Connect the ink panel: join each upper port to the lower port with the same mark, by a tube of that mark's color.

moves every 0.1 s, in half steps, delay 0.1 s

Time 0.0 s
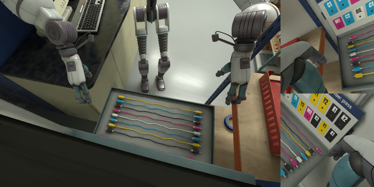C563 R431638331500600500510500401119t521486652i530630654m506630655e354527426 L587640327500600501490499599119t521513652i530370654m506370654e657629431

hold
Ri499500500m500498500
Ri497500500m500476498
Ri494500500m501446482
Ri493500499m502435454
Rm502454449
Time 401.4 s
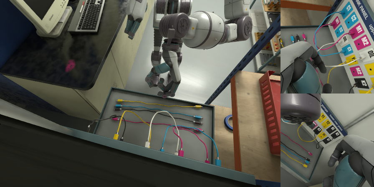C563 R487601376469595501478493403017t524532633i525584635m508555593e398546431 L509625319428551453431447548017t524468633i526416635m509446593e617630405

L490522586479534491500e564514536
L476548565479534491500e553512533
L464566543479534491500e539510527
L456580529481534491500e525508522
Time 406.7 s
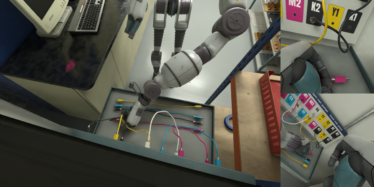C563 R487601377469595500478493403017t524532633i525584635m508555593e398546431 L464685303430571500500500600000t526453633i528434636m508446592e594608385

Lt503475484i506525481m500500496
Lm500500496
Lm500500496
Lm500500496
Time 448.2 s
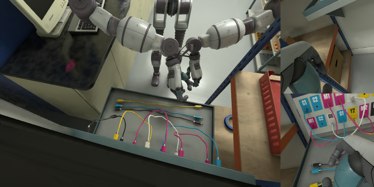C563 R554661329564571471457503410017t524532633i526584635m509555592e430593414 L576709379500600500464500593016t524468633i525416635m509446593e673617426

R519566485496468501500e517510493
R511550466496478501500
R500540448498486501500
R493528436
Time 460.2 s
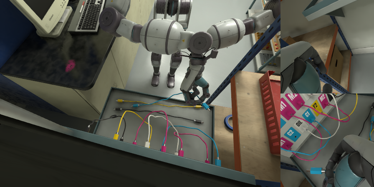C563 R562644311555560443417549472000t524553633i527569636m509556578e460613410 L576709379500600500464500593016t524468633i525416635m509446593e673617426

R476508471507530481500e525524510
R474510466509532481500e523512502
R475510463509532479500
R475510449507530481500
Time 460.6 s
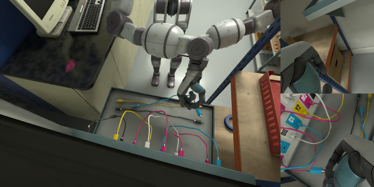C563 R556646305550557435421561493000t524553633i527569636m509556578e466619413 L576709379500600500464500593016t524468633i525416635m509446593e673617426

R476520436507528481500
R483526422508526483500e547486477
R484532411506524486500e553476467
R486530404506518490500e558468463
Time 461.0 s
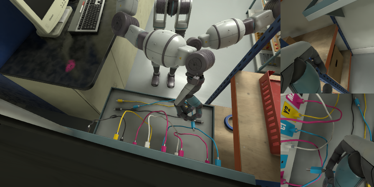C563 R552650290544555429431571512000t524553633i527569636m509556578e474619411 L576709379500600500464500593016t524468633i525416635m509446593e673617426

R490534410504512493500e559466465
R491524422e551464467
R491516436e542466472
R492508457e528474480
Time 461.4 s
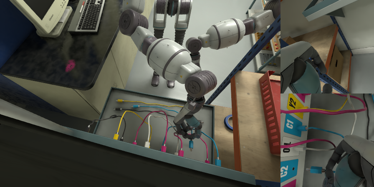C563 R550656272541555427435574519000t524553633i527569636m509556578e486612404 L576709379500600500464500593016t524468633i525416635m509446593e673617426

R495502474
R497498488
hold
hold
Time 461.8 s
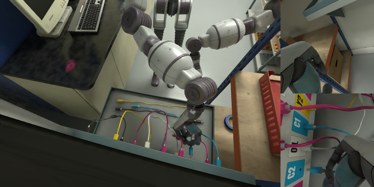C563 R549657267541555427435574519000t524553633i527569636m509556578e490608401 L576709379500600500464500593016t524468633i525416635m509446593e673617426

hold
hold
hold
R499498498
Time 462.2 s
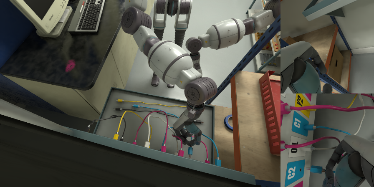C563 R549657268541554427435574519000t524553633i527569636m509556578e490608401 L576709379500600500464500593016t524468633i525416635m509446593e673617426

hold
hold
hold
hold
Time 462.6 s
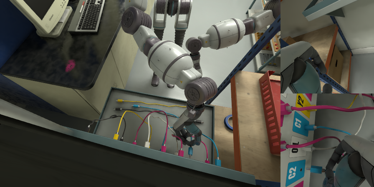C563 R549656267541554427435574518000t524553633i527569636m509556578e490608401 L576709379500600500464500593016t524468633i525416635m509446593e673617426

hold
hold
hold
hold
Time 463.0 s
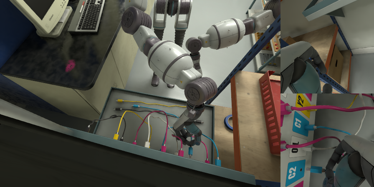C563 R549656267541554427435574518000t524553633i527569636m509556578e490608401 L576709379500600500464500593016t524468633i525416635m509446593e673617426

hold
hold
hold
hold
